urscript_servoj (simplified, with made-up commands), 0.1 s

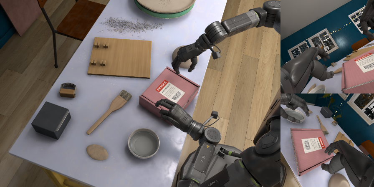R joints 67 47 -75 114 59 -58 30, 447 -94 131, -6 6 -100, 77 64 -1, 39, tips 15 20 125, 24 74 126, 6 74 126, -10 40 66, -21 39 60. L joints 34 47 -87 126 -59 -82 102, 418 133 129, 82 -6 -57, -58 -5 -82, 46, tips 15 -15 125, 24 -76 126, 6 -77 126, -10 -40 66, -21 -39 59. Torso joints 285. Base. Camera 193 682 1114, 29 -47 -83, -82 -57 4
right: servoj([1.1718, 0.8178, -1.3163, 1.9948, 1.0336, -1.0154, 0.5258])
right: rq_move(151)
right: set_thumb([0.015, 0.020, 0.125])
right: set_index([0.024, 0.074, 0.126])
right: set_middle([0.006, 0.074, 0.126])
right: set_ring([-0.010, 0.040, 0.066])
right: set_little([-0.021, 0.039, 0.060])
left: servoj([0.5915, 0.8129, -1.5165, 2.2062, -1.0333, -1.4332, 1.7787])
left: rq_move(133)
left: set_thumb([0.015, -0.015, 0.125])
left: set_index([0.024, -0.076, 0.126])
left: set_middle([0.006, -0.077, 0.126])
left: set_ring([-0.010, -0.040, 0.066])
left: set_little([-0.021, -0.039, 0.059])
set_torso([0.285])
set_base([0.000, 0.000, 0.0000])

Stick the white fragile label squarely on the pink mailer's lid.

right: servoj([1.1969, 0.9006, -1.2989, 1.9933, 1.0417, -1.0302, 0.5072])
right: rq_move(147)
right: set_thumb([0.015, 0.019, 0.125])
right: set_index([0.024, 0.075, 0.125])
right: set_middle([0.006, 0.075, 0.126])
left: servoj([0.6340, 0.9538, -1.4863, 2.2185, -0.9838, -1.3424, 1.8723])
left: rq_move(135)
left: set_thumb([0.015, -0.016, 0.125])
left: set_index([0.024, -0.077, 0.126])
left: set_little([-0.021, -0.039, 0.060])
set_base([0.000, 0.000, 0.0001])
